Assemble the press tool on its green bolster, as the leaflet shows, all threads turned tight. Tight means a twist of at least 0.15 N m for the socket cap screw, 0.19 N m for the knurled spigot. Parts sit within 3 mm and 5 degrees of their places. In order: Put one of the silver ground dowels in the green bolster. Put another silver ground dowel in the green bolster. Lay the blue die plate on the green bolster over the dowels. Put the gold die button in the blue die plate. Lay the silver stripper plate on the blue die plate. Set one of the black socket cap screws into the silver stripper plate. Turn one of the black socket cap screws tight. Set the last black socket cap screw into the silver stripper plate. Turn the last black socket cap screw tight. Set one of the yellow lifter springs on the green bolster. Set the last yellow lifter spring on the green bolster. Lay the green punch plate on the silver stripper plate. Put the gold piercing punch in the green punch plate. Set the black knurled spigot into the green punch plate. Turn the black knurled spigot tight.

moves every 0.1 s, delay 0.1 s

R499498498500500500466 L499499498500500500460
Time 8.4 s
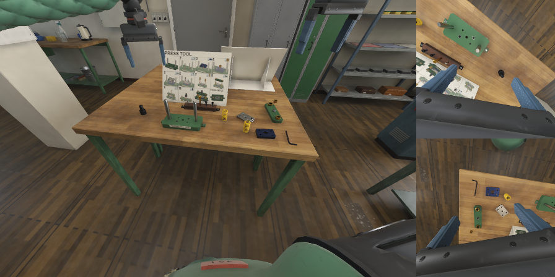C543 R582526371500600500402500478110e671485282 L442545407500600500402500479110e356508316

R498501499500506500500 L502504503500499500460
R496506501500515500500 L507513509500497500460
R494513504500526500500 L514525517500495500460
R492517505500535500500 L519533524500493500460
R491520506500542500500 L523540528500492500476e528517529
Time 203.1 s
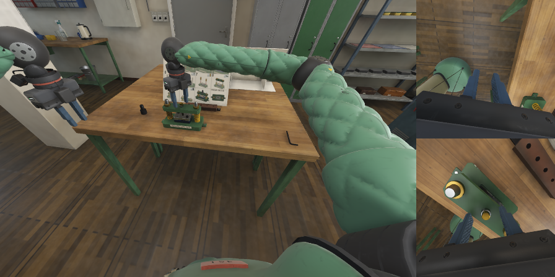C543 R470586403500600500569500572054e594543379 L390575352500600500531500595026e313537253

R499482500500499500500
R489474504500495500500
R474475510500489500500
R460482515500484500500
R452492518500481500500
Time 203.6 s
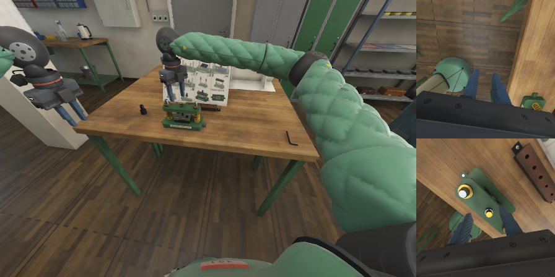C543 R464578405500600500564500577054e587540380 L390575352500600500531500595026e312537253

R451501519501480500500
R451507520501479500500
R453509519501480501500
R451511519501479501500
R451512519501479501500
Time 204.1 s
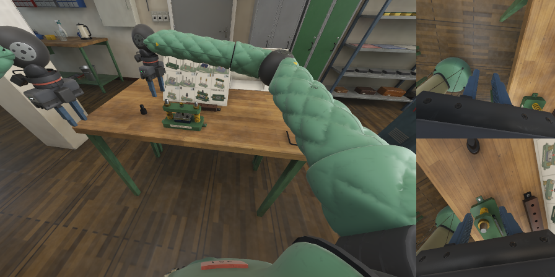C543 R440579415501600499533501594054e561540382 L390575352500600500531500595026e313537253

R451514519501480500500
R454516518501481500500
R455520517501481500500
R466521514501485501500
R479521508501491501500
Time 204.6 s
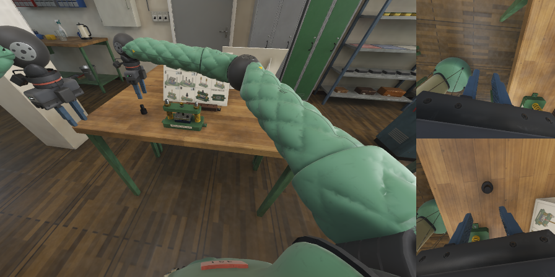C543 R415587425501600499498501600054e533543379 L390575351500600500531500595026e313537253

R492515504501496501500
R498508501
hold
hold
R501498499
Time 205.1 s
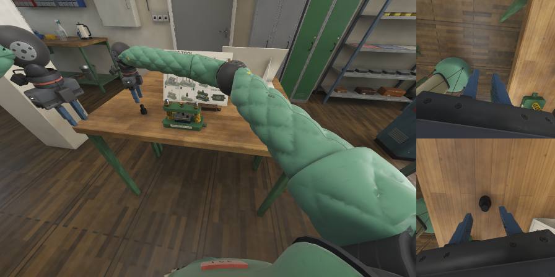C543 R409594427500600500490500599054e526547378 L391575351500600500531500595026e313537253

R501503499
R503512498
R503519498
R503521498
R501521498
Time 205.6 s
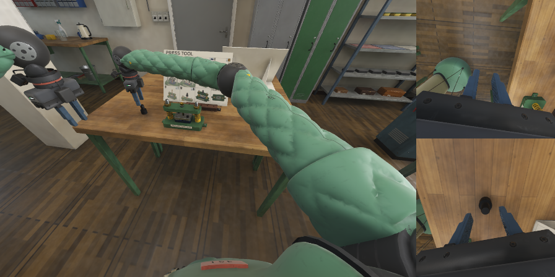C543 R409599427500600500490500599054e527549378 L390575352500600500531500595026e313537254

R501522499
R501521499500499500500
R501518499
R501513499
R501506499
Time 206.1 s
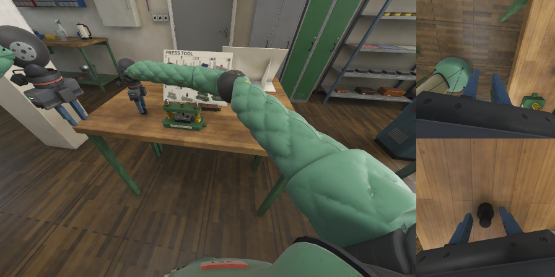C543 R409610427500600500489500599054e527555379 L390575351500600500531500595026e313537253

hold
hold
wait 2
R502498499500500500460
R502498499500500500460
R501498499500500500460
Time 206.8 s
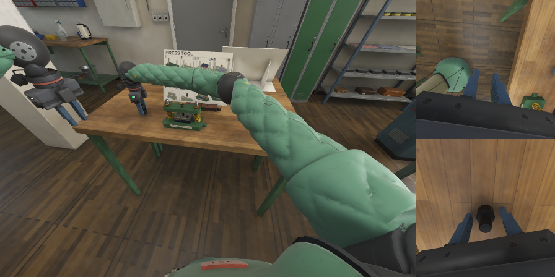C543 R409612427500600500489500599053e527556379 L390575351500600500531500595026e313537253

R501498499500500500460
R501498499500500501490
R501498499500500501490
R504494499500499500490
R507486498500496500500
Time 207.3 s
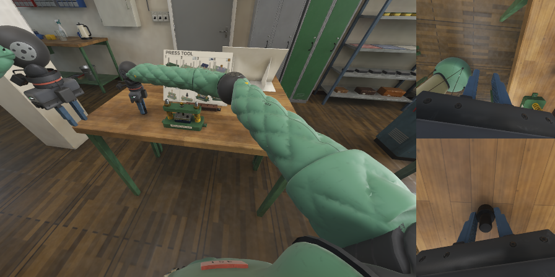C543 R409612427500600500489500599033e528556379 L390575351500600500531500595026e313537253

R517477498500488500500
R531471498500478500500
R543470498500470500500
R548470498500466500500
R550472497499463500500
